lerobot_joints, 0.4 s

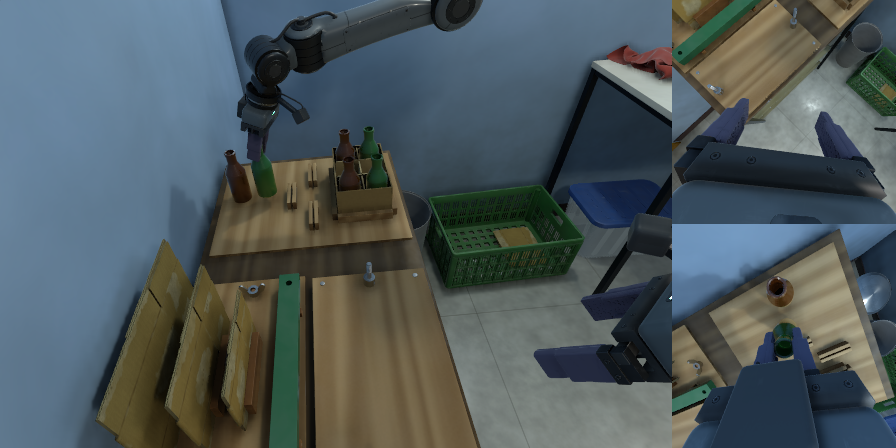R joints 13 19 16 67 -14 -68 42, 522 -530 147, 22 -23 -95, -73 -69 0, 25. L joints 46 49 -77 96 -46 -4 -145, 445 144 214, 10 -55 -83, -99 -10 -5, 94. Torso joints 697. Base. Camera 759 192 593, -37 -63 -68, -83 56 -7
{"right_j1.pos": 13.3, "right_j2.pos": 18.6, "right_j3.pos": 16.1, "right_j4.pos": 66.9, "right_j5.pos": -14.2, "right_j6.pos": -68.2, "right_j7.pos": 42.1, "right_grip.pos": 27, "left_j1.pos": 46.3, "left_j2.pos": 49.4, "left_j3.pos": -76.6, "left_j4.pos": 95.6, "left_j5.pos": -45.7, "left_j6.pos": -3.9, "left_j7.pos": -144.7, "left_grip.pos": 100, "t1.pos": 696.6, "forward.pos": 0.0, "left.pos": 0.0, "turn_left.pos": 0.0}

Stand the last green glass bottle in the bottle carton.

{"right_j1.pos": 5.3, "right_j2.pos": 12.5, "right_j3.pos": 24.0, "right_j4.pos": 90.1, "right_j5.pos": -19.1, "right_j6.pos": -82.7, "right_j7.pos": 42.0, "right_grip.pos": 0, "left_j1.pos": 46.3, "left_j2.pos": 49.4, "left_j3.pos": -76.6, "left_j4.pos": 95.7, "left_j5.pos": -45.7, "left_j6.pos": -3.9, "left_j7.pos": -144.7, "left_grip.pos": 100, "t1.pos": 696.7, "forward.pos": 0.0, "left.pos": -0.1, "turn_left.pos": 0.0}
